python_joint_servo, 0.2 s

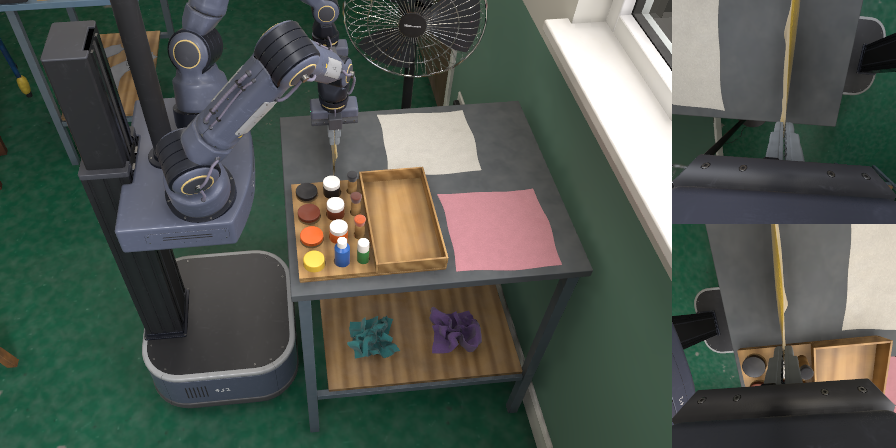R joints -17 43 20 108 -38 46 -26, 384 16 137, 1 8 -100, 100 -1 1, 2. L joints -16 24 -26 118 -8 38 -92, 387 240 136, 0 -8 -100, -100 1 0, 2. Torso joints 551. Base. Camera 274 -1202 1238, 6 65 -76, 99 -10 -1
right.servo_j([-0.305, 0.747, 0.346, 1.891, -0.664, 0.801, -0.453])
right.gripper.move(0.002)
left.servo_j([-0.280, 0.422, -0.456, 2.064, -0.142, 0.659, -1.605])
left.gripper.move(0.002)
torso.move(0.551)
base.move(0.000, 0.000, 0.000)

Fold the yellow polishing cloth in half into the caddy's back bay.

right.servo_j([-0.302, 0.707, 0.374, 1.875, -0.628, 0.857, -0.476])
right.gripper.move(0.004)
left.servo_j([-0.315, 0.369, -0.465, 2.048, -0.162, 0.734, -1.579])
left.gripper.move(0.004)
